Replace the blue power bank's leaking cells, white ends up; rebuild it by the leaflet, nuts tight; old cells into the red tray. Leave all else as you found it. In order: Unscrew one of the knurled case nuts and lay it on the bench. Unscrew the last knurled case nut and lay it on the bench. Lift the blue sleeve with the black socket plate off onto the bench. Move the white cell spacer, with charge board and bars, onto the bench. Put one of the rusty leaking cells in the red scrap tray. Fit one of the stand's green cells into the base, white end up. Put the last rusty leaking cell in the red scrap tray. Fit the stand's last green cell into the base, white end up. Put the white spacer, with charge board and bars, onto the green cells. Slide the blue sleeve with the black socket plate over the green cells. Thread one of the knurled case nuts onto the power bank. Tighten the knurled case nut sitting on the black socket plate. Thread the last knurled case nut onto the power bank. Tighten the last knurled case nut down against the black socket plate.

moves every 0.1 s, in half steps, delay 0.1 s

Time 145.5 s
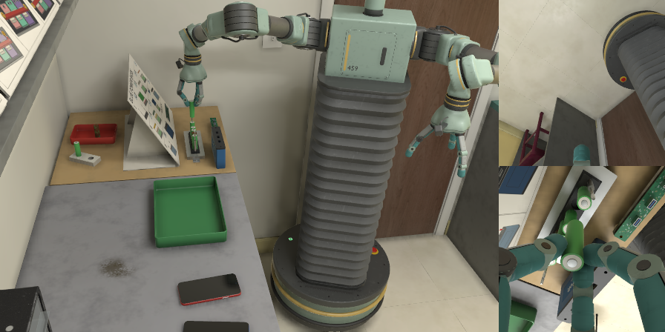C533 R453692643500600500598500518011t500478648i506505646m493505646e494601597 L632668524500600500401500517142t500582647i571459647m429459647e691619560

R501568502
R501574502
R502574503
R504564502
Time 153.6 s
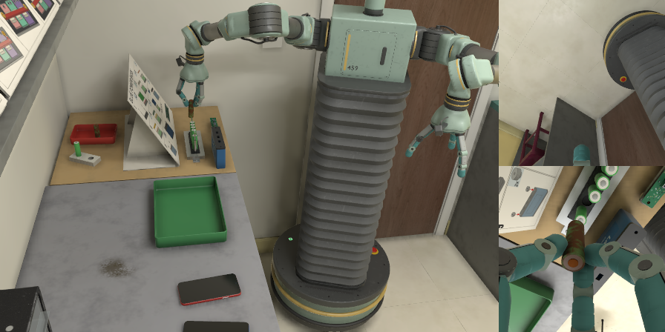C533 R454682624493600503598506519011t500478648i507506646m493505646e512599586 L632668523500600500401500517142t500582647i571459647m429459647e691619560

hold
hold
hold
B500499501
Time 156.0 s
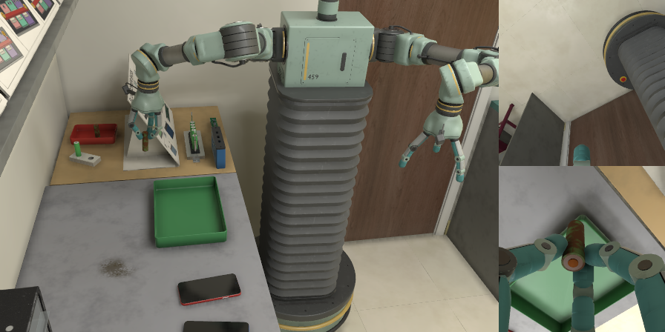C533 R426682565491600502590507544011t500478648i507506646m493505646e494599544 L624668516500600500400500491142t500582647i571459647m429459647e672619567

hold
hold
hold
hold
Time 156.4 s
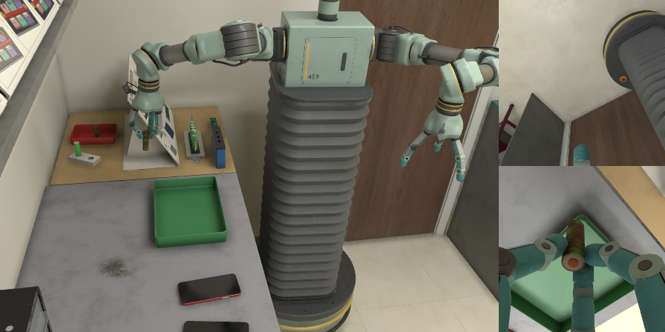C533 R426681566491600502590507544011t500478648i507506646m493505646e494599544 L624668516500600500400500491142t500582647i571459647m429459647e672619567

R478504502502508499500
R451510505506518498500
R414520507512526497500
R389526509521530496500
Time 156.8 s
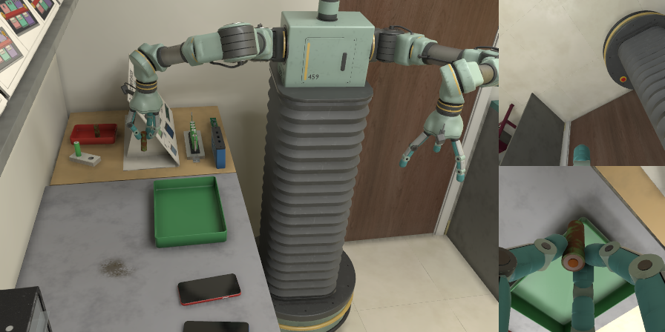C533 R423682566491600503591507541011t500478648i507506646m493505646e491601544 L624668516500600500400500491142t500582647i571459647m429459647e672619567

R375528513529528498500
R371528520532526499500
R379524544529522501500
R390518570520520502500
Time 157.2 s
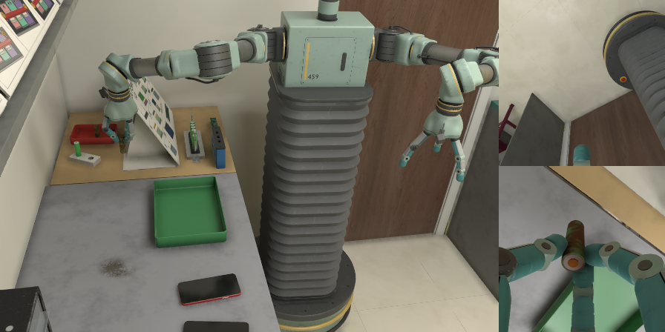C533 R404687568495598519597500526011t500478648i507506646m493505646e475614546 L624668516500600500400500491142t500582647i571459647m429459647e672619567

R407512597509518504500
R422508613499516503500
R434504624494516502500
R444502628489514502500
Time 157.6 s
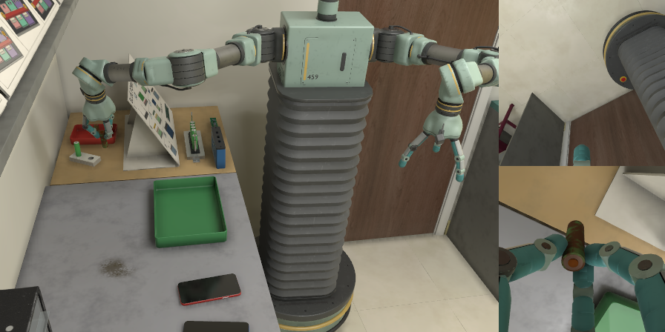C533 R388690581498596528599498515011t500478648i507506646m493505646e457621554 L624668516500600500400500491142t500582647i571459647m429459647e672619567

R450502631485514502500
R454502633483514503500
R459500637483514503500
R462500638482514502500
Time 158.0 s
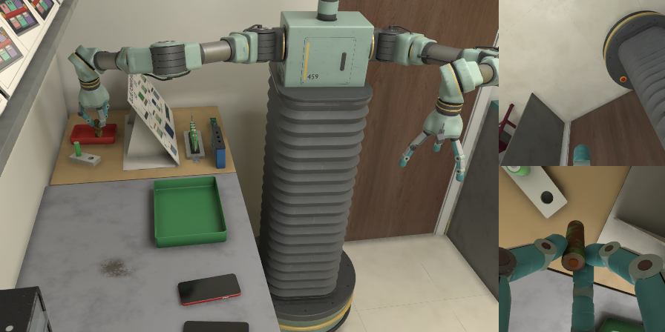C533 R378691602499598521600499507011t500478648i507506646m493505646e443620566 L624668516500600500400500491142t500582647i571459647m429459647e672619567

R463502640482512502500
R464506637479512501500
R462510635481512500500
R464514630482512502500
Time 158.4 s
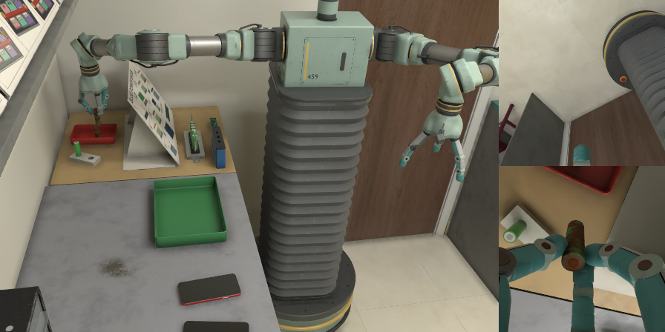C533 R372692624500599511600500499011t500478648i507506646m493505646e431618583 L624668516500600500400500491142t500582647i571459647m429459647e672619567

R471522611487512501500
R480526584488508500500
R489520550
hold
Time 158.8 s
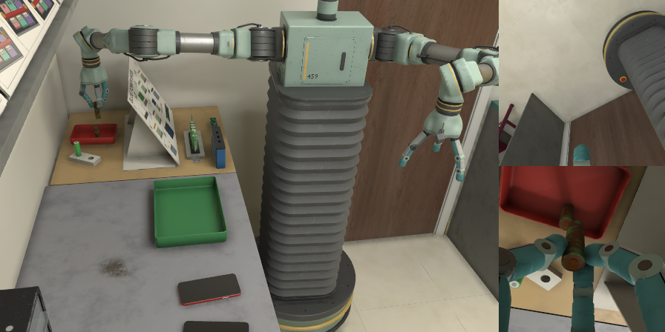C533 R366695642500600502600500493011t500478648i507506646m493505646e422622602 L624668516500600500400500490142t500582647i571459647m429459647e672619567

hold
hold
hold
hold
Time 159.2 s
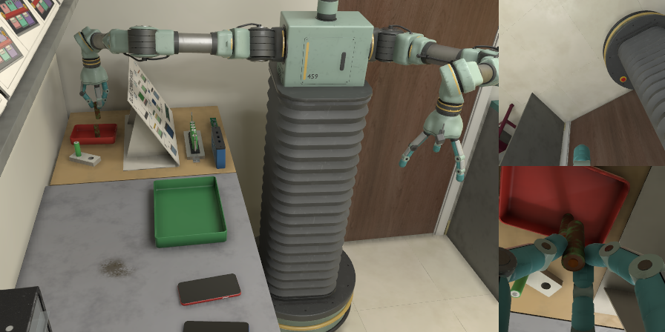C533 R365697645500600500600500492011t500478648i507506646m493505646e421623605 L624668516500600500400500490142t500582647i571459647m429459647e672619567

R502518506501502502500
R500542507
R501566509501500502500
R500578507
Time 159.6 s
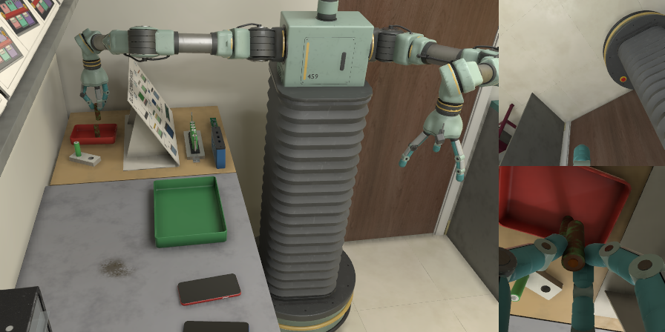C533 R365700645500600501600500492011t500478648i507506646m493505646e421624606 L624668516500600500400500491142t500582647i571459647m429459647e672619567

R500576504
R502566503501500502500
R501546502
R503530501
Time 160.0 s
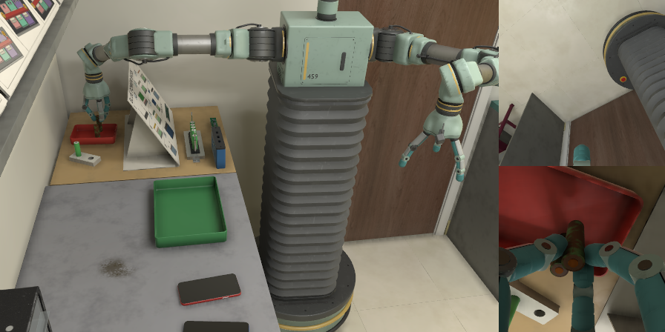C533 R365713646500600501600500492011t500478648i507506646m493505646e420627610 L624668516500600500400500491142t500582647i571459647m429459647e672619567

R503516501
hold
hold
hold
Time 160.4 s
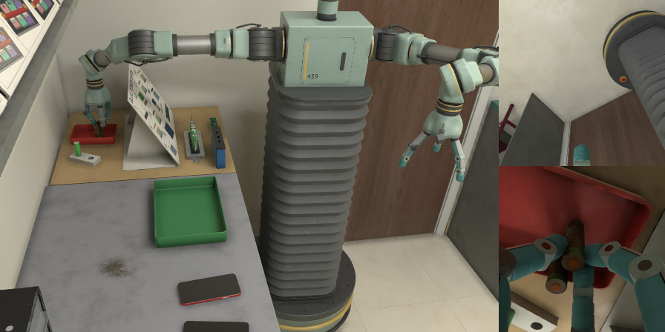C533 R365717646499600501600501492011t500478648i507506646m493505646e419628611 L624668516500600500400500491142t500582647i571459647m429459647e672619567

Rt500496499i503502500m497502500
hold
hold
Rt500496499i503502500m497502500
Rt500494499i502500500m497501500
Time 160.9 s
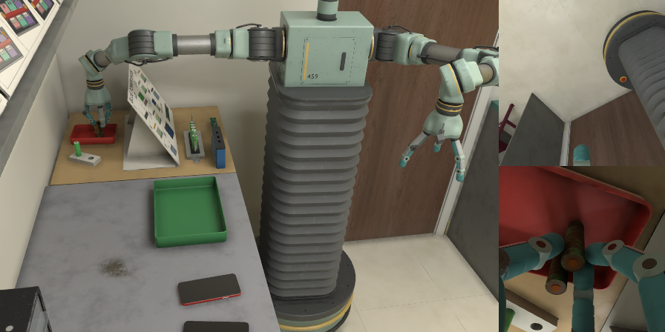C533 R365717646499600501600501492017t500474647i509507646m491507646e419628612 L624668516500600500400500491142t500582647i571459647m429459647e672619567

Rt500494500m498500501
Rt500494501i501499501
hold
Rt500498500
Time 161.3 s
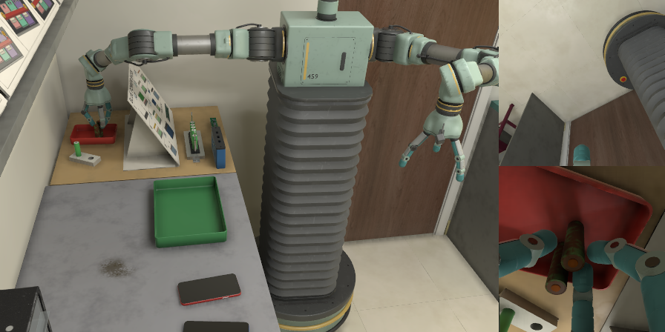C533 R365717646499600501600501492024t500468647i511507646m488508646e419628612 L624668516500600500400500491142t500582647i571459647m429459647e672619567

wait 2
R501474502
R501448502
R503424501
R502412496
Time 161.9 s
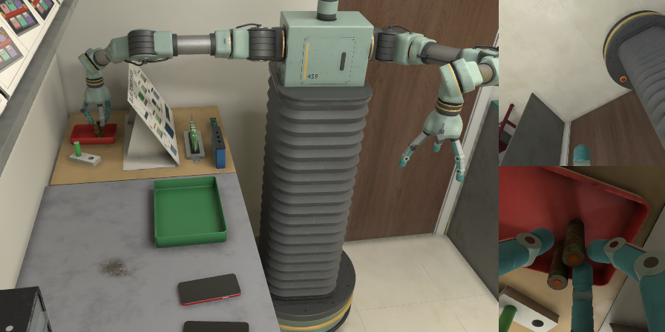C533 R365714646499600501600501492025t500466647i512507647m489507647e420627610 L624668516500600500400500491142t500582647i571459647m429459647e672619567

R497410473497494499500
R490416447496490498500
R484444415496484498500
R479476395499482498500
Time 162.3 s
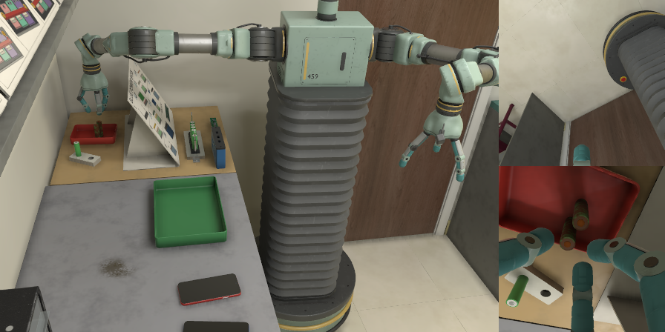C533 R364700642499600500600501494025t500466647i512507647m489507647e421623605 L624668516500600500400500490142t500582647i571459647m429459647e672619567

R478506384500480500500
R477524382500480500500
R478538386500480500500
R479546392500482500500
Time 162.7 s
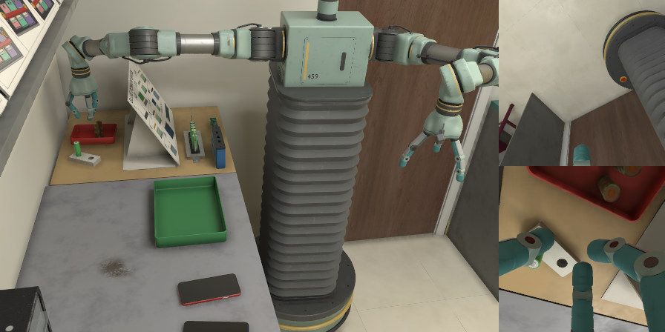C533 R361699624500600500600500505025t500466647i512507647m489507647e423622598 L624668516500600500400500491142t500582647i571459647m429459647e672619567

R484548415498486501500
R489544441498490501500
R495530470
hold
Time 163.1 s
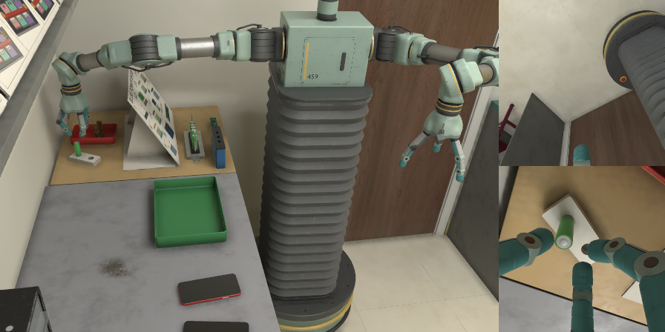C533 R357707608500600500599500514025t500466647i512507647m489507647e423627597 L624668516500600500400500491142t500582647i571459647m429459647e672619567

hold
hold
hold
hold
R503496501
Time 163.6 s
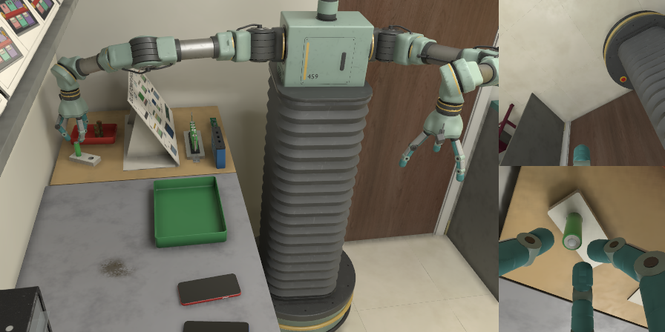C533 R357710606500600500599500515025t500466647i512507647m489507647e423629598 L624668516500600500400500490142t500582647i571459647m429459647e672619567

hold
R504496500
hold
R504496502
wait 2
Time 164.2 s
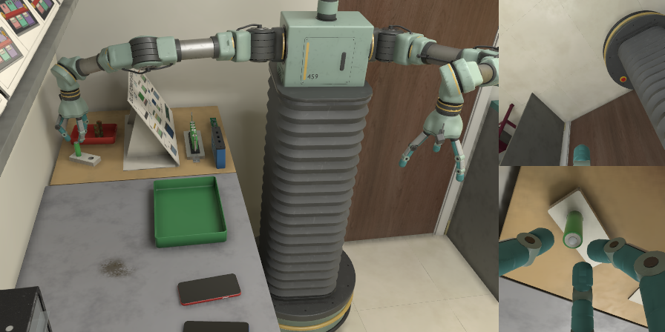C533 R357710606500600500599500515025t500466647i512507647m489507647e423629597 L624668516500600500400500491142t500582647i571459647m429459647e672619567

R502512506
R500526507
R500536507
R500534504
R502522503
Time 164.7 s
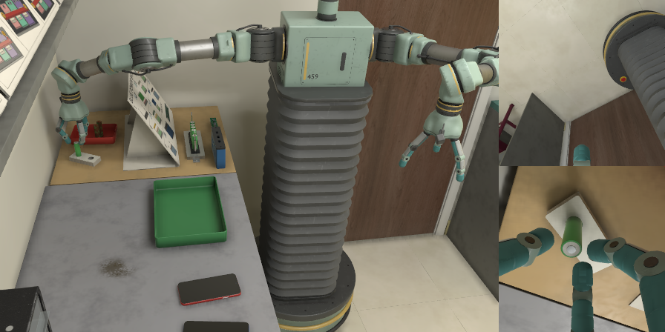C533 R357713607500600500599500515025t500466647i512507647m489507647e423631599 L624668516500600500400500491142t500582647i571459647m429459647e672619567

R502510503
hold
hold
hold
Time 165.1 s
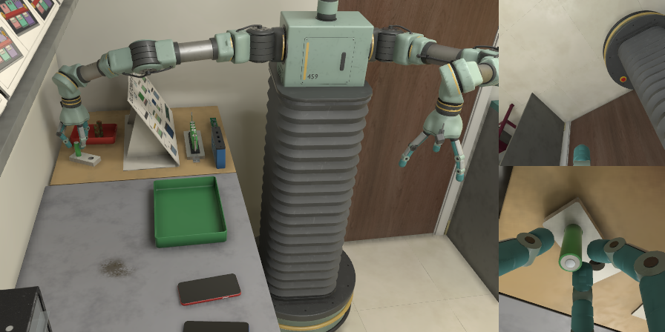C533 R356717607500600500599500515025t500466647i512507647m489507647e422633601 L624668516500600500400500491142t500582647i571459647m429459647e672619567

Rt500505501i495497499m504497499
Rt500503502
Rt500504502m504497499
Rt500506500i495497498m505497498
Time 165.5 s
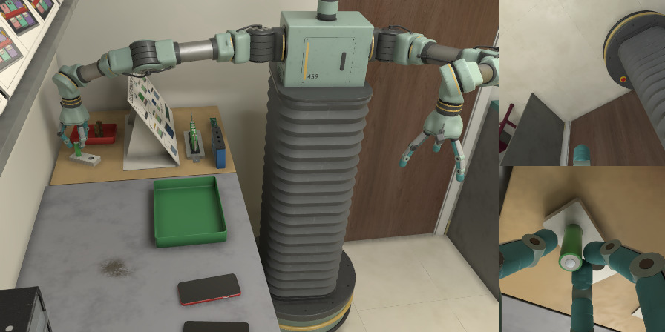C533 R356717607500600500599500515018t500469648i508505646m492505646e422633601 L624668516500600500400500490142t500582647i571459647m429459647e672619567

Rt500507499
Rt500508499
Rt500508499
Rt500508498
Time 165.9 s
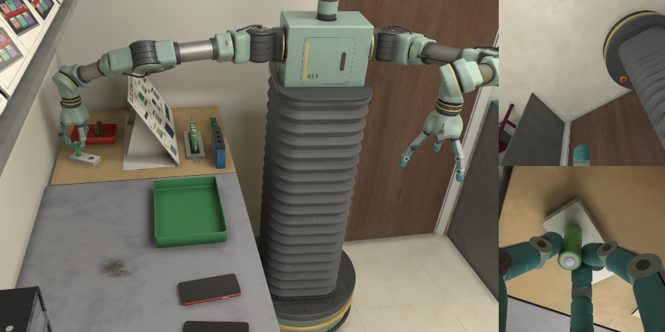C533 R356717607500600500599500515012t500475648i507504646m493504646e422633601 L624668516500600500400500491142t500582647i571459647m429459647e672619567

Rt500509498i497498498m504497498
Rt500511496i495495496m505495496
Rt500512495
Rt500512495i495493496m505493496
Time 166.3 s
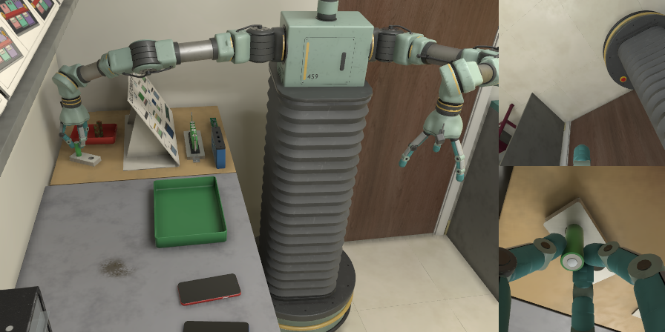C533 R356717607500600500599500515011t500477648i507505646m493505646e422633601 L624668516500600500400500491142t500582647i571459647m429459647e672619567

Rt500512495
Rt500513495i496494497
R504490502m504494497
R504482502
R504464500
R504444500
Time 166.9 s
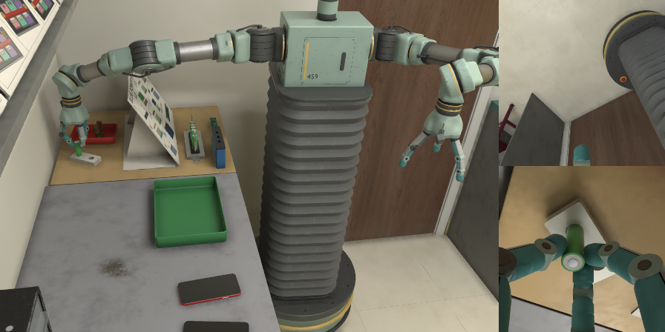C533 R356716607500600500599500515011t500478648i507505646m493505646e422633600 L624668516500600500400500491142t500582647i571459647m429459647e672619567

R517422489504498495500
R535408473506494487500
R555400453510492479500
R570400442512492474500
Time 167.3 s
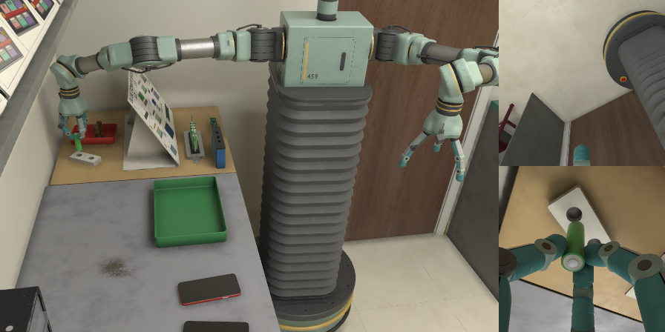C533 R358706605502600501599498516011t500478648i507505646m493505646e424627596 L624668516500600500400500491142t500582647i571459647m429459647e672619567

R576402433514490470500
R582406431515490467500
R585410429513490468500
R587414428511490469500
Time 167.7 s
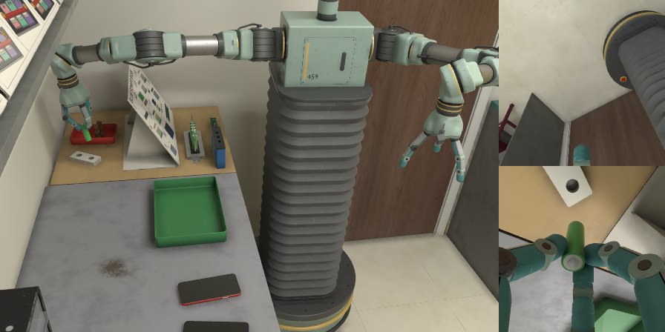C533 R370690594517598509596481521011t500478648i507505646m493505646e429619586 L624668516500600500400500491142t500582647i571459647m429459647e672619567

R593420427512490474500
R599426428510488479500
R608438427507488489500
R616452429504486500500
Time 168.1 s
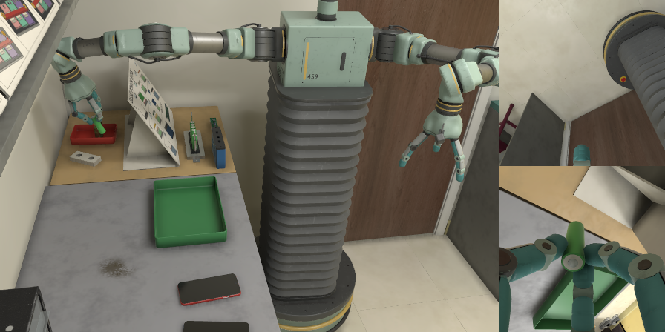C533 R385677582531594516591466524011t500478648i507505646m493505646e436612577 L624668516500600500400500491142t500582647i571459647m429459647e672619567

R625472435501486513500
R628492448497486525500
R630510465491486534500
R629526487485484536500
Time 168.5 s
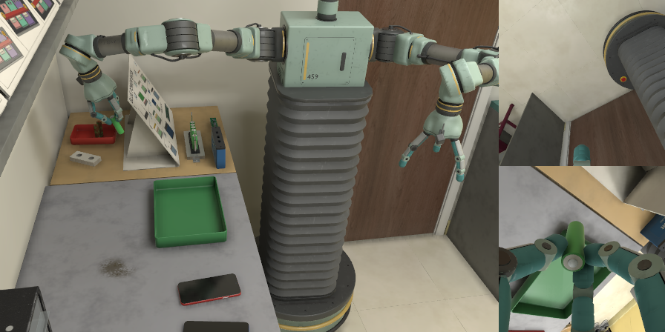C533 R404672571525595519590470531011t500478648i507505646m493505646e458603558 L624668516500600500400500491142t500582647i571459647m429459647e672619567

R617534506480484532500
R598536521480486525500
R570530524485490517500
R541518519
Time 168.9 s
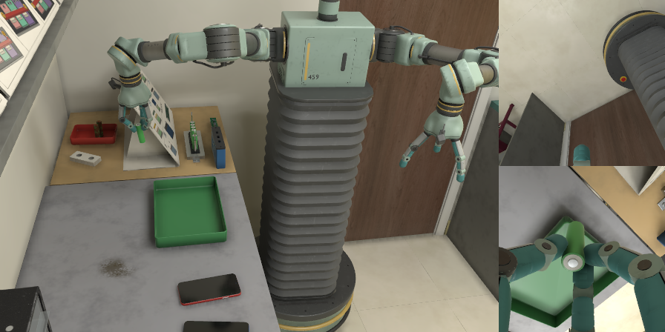C533 R423677569505599511591491541011t500478648i507505646m493505646e484601546 L624668516500600500400500491142t500582647i571459647m429459647e672619567

hold
hold
hold
hold
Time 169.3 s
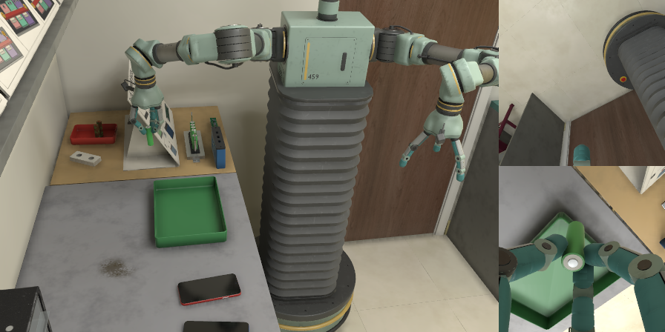C533 R427680571501600507590496544011t500478648i507505646m493505646e490601544 L624668516500600500400500491142t500582647i571459647m429459647e672619567

hold
B497506495
B493518485
R504494507498500501500 B487532472
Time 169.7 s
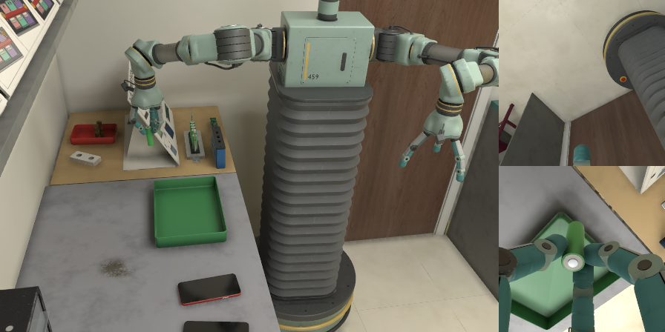C533 R427680571502600508590495543011t500478648i507505646m493505646e490601545 L624668516500600500400500491142t500582647i571459647m429459647e673619567

B483544463
B479552456
B478557453
B478557452
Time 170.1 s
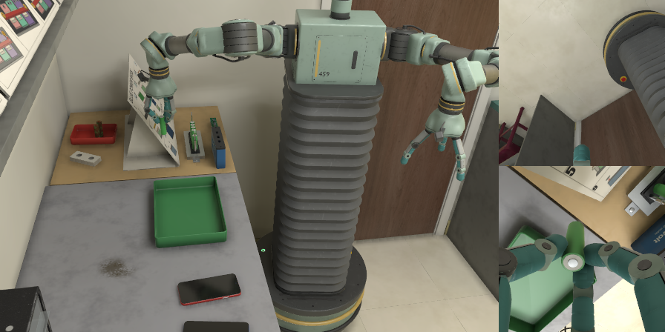C533 R437680594502600507594496534011t500478648i507505646m493505646e497601561 L627668519500600500400500501142t500582647i571459647m429459647e682619565

B480553455
B482545461
B486535470
B491521481
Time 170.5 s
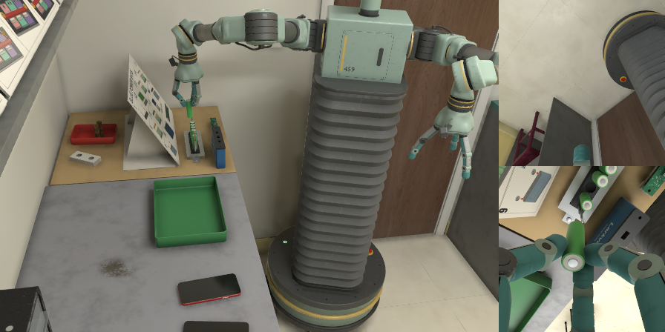C533 R455679621502600507598496522011t500478648i507505646m493505646e508602580 L633668521500600500401500514142t500582647i571459647m429459647e690619559

hold
hold
hold
hold
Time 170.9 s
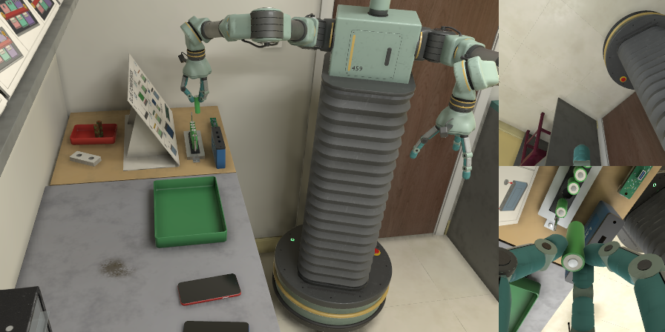C533 R458679627503600506598496518011t500478648i507505646m493505646e510602585 L634668522500600500401500517142t500582647i571459647m429459647e692619558

hold
hold
hold
hold
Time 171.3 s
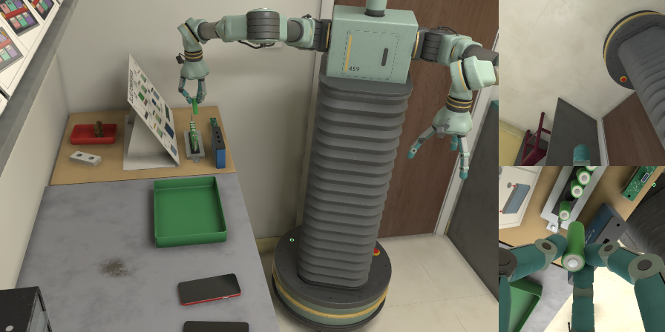C533 R457680627503600507598496518011t500478648i507505646m493505646e511601585 L633668522500600500401500517142t500582647i571459647m429459647e693619558

hold
hold
hold
hold
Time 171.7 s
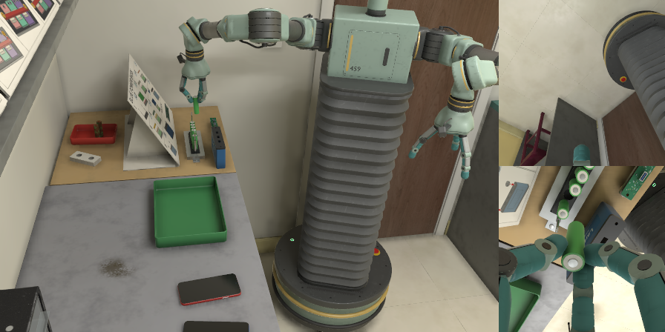C533 R458680627503600507598496518011t500478648i507505646m493505646e511601585 L633668522500600500401500517142t500582647i571459647m429459647e693619558

hold
R499510510495500503500
R494526513489502505500
R492540514487502506500
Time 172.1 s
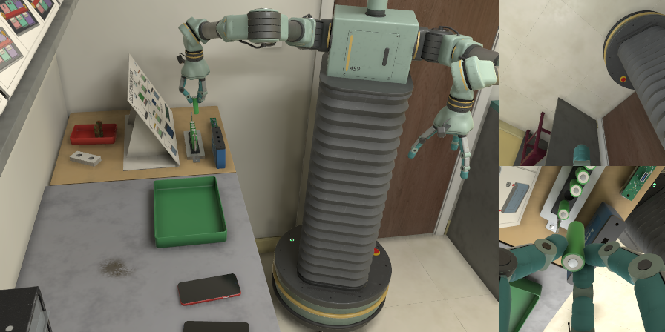C533 R457680627503600506598496518011t500478648i507505646m493505646e510601585 L633668522500600500401500517142t500582647i571459647m429459647e693619558

R494544513
R498534508495500503500
hold
hold
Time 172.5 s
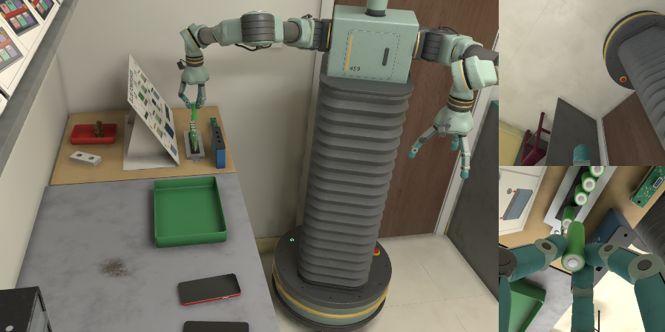C533 R456687629500600501598500518011t500478648i507505646m493505646e506604586 L633668522500600500401500517142t500582647i571459647m429459647e693619558

hold
hold
hold
hold
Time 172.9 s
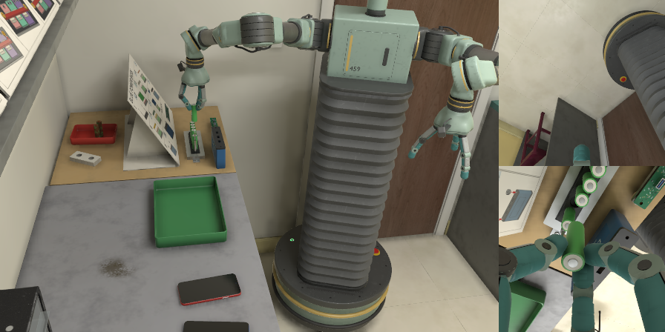C533 R456688629500600500598500518011t500478648i507505646m493505646e506605586 L633668522500600500401500517142t500582647i571459647m429459647e693619558

hold
R499496503
hold
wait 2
R502518499501500502500
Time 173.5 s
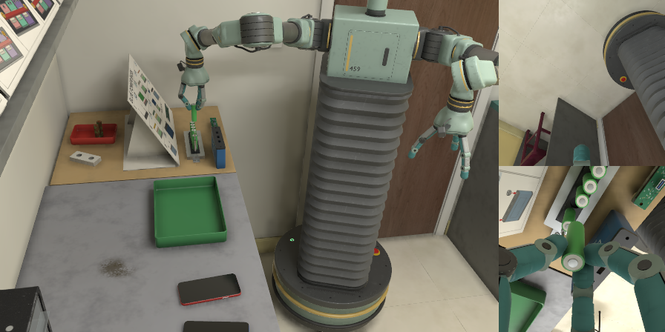C533 R456688629500600500598500518011t500478648i507505646m493505646e506605586 L633668522500600500401500517142t500582647i571459647m429459647e693619558

R501538497502500503500
R500552496
R501552497502500503500
R502552499
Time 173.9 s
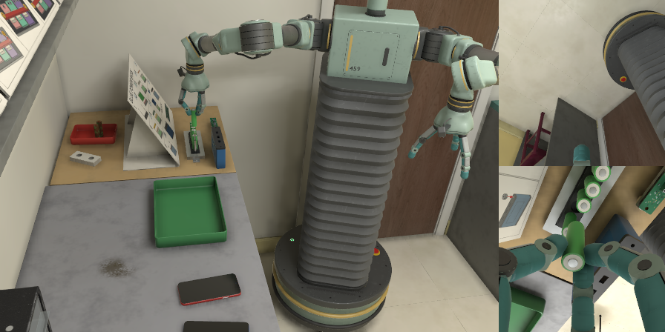C533 R456694628499600501598501518011t500478648i507505646m493505646e506610585 L633668522500600500401500517142t500582647i571459647m429459647e693619558

R503554501
R502560503
R502564503
R501560502
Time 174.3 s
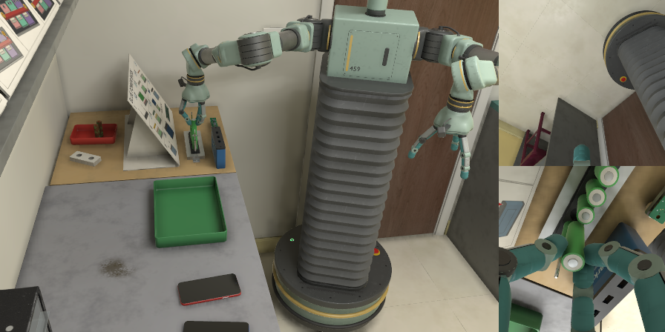C533 R456703628498600502598502518011t500478648i507505646m493505646e505618584 L633668522500600500401500517142t500582647i571459647m429459647e693619558

R501550502
R501530502
hold
hold
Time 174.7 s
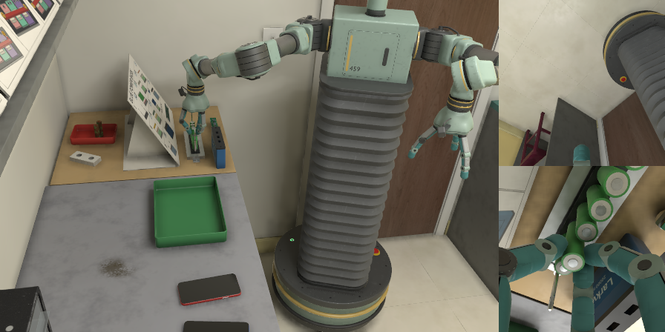C533 R456712628498600502598502518011t500478648i507505646m493505646e504626583 L633668522500600500401500517142t500582647i571459647m429459647e693619558

R504498502
hold
hold
hold
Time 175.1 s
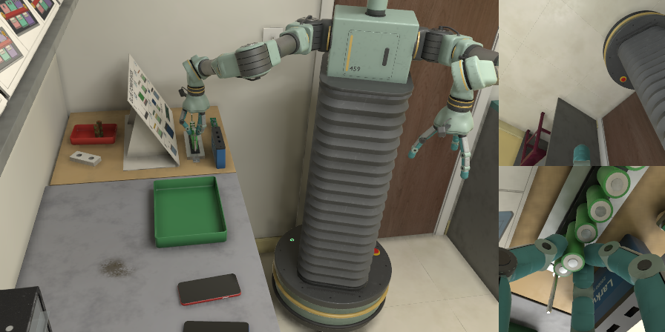C533 R456712628498600502598502518011t500478648i507505646m493505646e504626583 L633668522500600500401500517142t500582647i571459647m429459647e693619558

R501500502
R501504502
R501510502
R502512503
R502512503
R501512502
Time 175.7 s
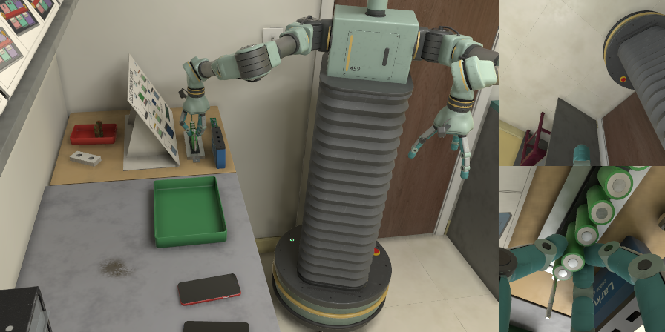C533 R456714628498600502598502518011t500478648i507505646m493505646e504627583 L633668522500600500401500517142t500582647i571459647m429459647e693619558

hold
hold
hold
hold
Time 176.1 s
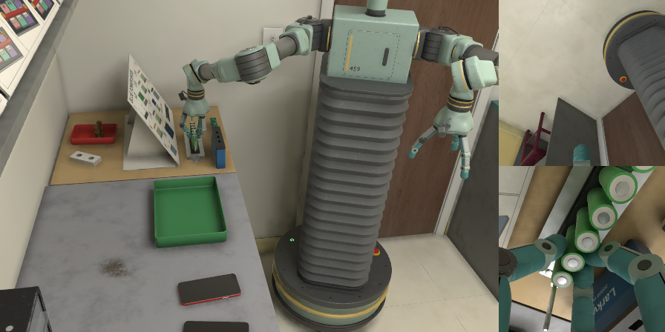C533 R456715628498600502598502518011t500478648i507505646m493505646e504629583 L633668522500600500401500517142t500582647i571459647m429459647e693619558

Rt500496499i503502500m497502500
hold
Ri503502500
Rt500496499i503502500m497502500
Rt500494499i503501500m497501500
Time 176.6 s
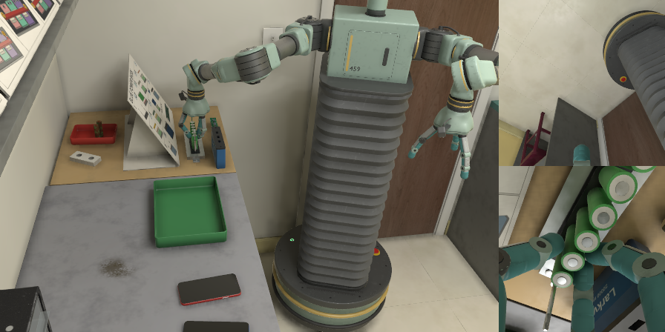C533 R456715628498600502598502518017t500475647i509507646m491507646e504629583 L633668522500600500401500517142t500582647i571459647m429459647e693619558

Rt500494500m498500501
Rt500494500i501499501
hold
Rm500499500
